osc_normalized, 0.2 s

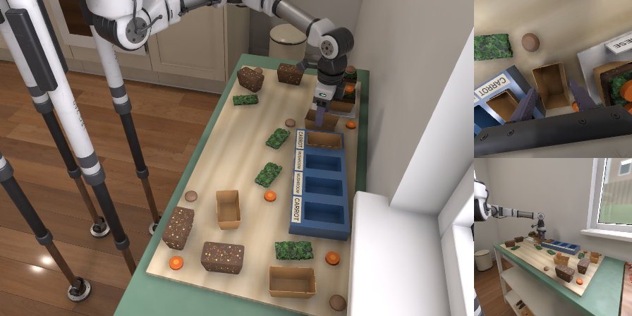R 759 9 862, 0 0 -100, 39 92 0, 62. Base. Camera 547 -847 1545, -3 70 -71, 100 4 0

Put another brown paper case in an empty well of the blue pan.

[0.001, 0.002, -0.016, 0.000, 0.000, 0.000, -0.08, 0.000, 0.000, 0.000]
